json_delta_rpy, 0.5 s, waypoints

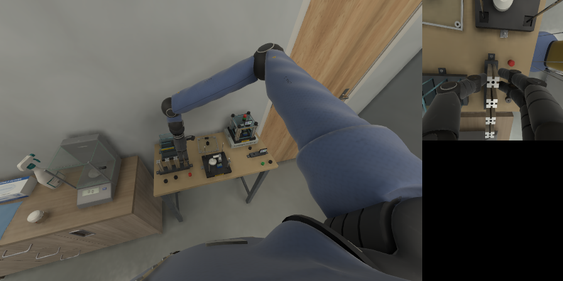R 679 14 119, -6 -1 -100, -100 1 6, 19, tips 0 -21 176, 15 20 178, -15 21 178. Base. Head -14 48. Camera 135 -24 854, 64 -16 -75, -25 -97 0

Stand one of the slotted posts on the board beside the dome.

{"arm": {"position": {"x": 1.1, "y": -5.2, "z": 70.2}, "grip": 0.03, "thumb": {"thumb_x": 0.0, "thumb_y": 10.4, "thumb_z": -3.4}, "index": {"index_x": 0.0, "index_y": -8.2, "index_z": -2.3}, "middle": {"middle_x": 0.0, "middle_y": -7.1, "middle_z": -2.0}}, "head": {"pan": 0.1, "tilt": 0.0}}
